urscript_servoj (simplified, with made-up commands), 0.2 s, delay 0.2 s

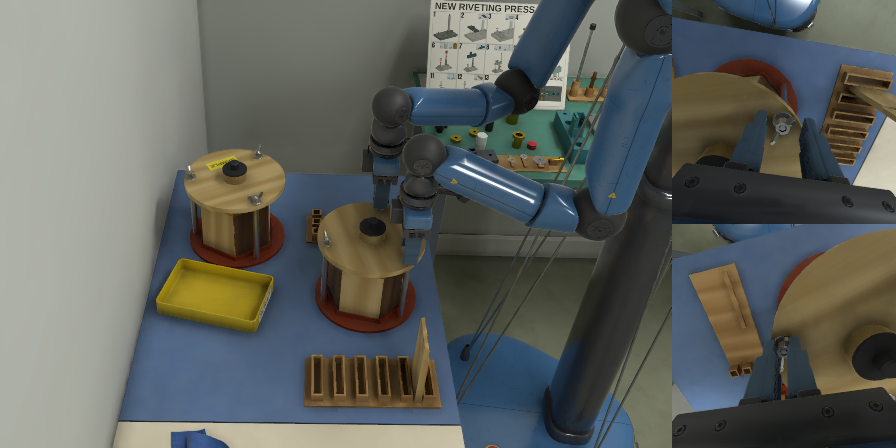R joints -36 15 89 0 -104 30, 444 46 192, 0 0 -100, -10 99 0, 13. L joints -3 -8 117 0 -109 9, 377 197 193, 0 0 -100, -10 99 0, 37. Torso joints 828. Base. Camera 448 1275 1149, 5 -76 -64, -99 -11 5
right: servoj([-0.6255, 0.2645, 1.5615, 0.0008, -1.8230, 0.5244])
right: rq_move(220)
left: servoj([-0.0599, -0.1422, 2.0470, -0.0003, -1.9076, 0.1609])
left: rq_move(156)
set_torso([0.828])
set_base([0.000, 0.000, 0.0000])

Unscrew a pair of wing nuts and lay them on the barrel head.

right: servoj([-0.6288, 0.2609, 1.5692, 0.0001, -1.8279, 0.5265])
right: rq_move(255)
left: servoj([-0.0617, -0.1452, 2.0514, -0.0005, -1.9096, 0.1627])
left: rq_move(255)
set_base([0.000, 0.000, -0.0002])
